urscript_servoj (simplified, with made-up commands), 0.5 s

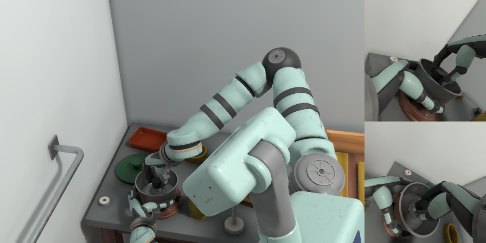R joints 120 81 -117 125 -144 66 -104, 533 -261 76, 0 0 -100, 98 -18 -1, 28, tips 12 19 104, 17 60 106, 3 59 105. L joints 62 7 -57 77 2 -20 135, 531 -246 46, -8 -98 -17, -100 8 0, 81, tips 13 13 101, 18 -98 99, 3 -96 102. Torso joints 145. Base. Camera -81 553 1072, 42 -66 -62, -86 -50 -5
right: servoj([2.0999, 1.4224, -2.0361, 2.1759, -2.5087, 1.1434, -1.8187])
right: rq_move(165)
right: set_thumb([0.012, 0.019, 0.104])
right: set_index([0.017, 0.060, 0.106])
right: set_middle([0.003, 0.059, 0.105])
left: servoj([1.0844, 0.1196, -0.9958, 1.3374, 0.0338, -0.3458, 2.3520])
left: rq_move(0)
left: set_thumb([0.013, 0.013, 0.101])
left: set_index([0.018, -0.098, 0.099])
left: set_middle([0.003, -0.096, 0.102])
set_torso([0.145])
set_base([0.000, 0.000, 0.0000])

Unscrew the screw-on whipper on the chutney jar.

right: servoj([2.1023, 1.0880, -1.9727, 1.9301, -2.3564, 1.8781, -1.2586])
right: rq_move(161)
right: set_thumb([0.012, 0.018, 0.104])
right: set_index([0.017, 0.061, 0.106])
right: set_middle([0.004, 0.060, 0.105])
left: servoj([1.0849, 0.1174, -0.9963, 1.3371, 0.0336, -0.3476, 2.3519])
left: set_thumb([0.013, 0.011, 0.101])
left: set_index([0.018, -0.096, 0.100])
left: set_middle([0.003, -0.094, 0.102])
set_base([0.000, 0.000, 0.0001])
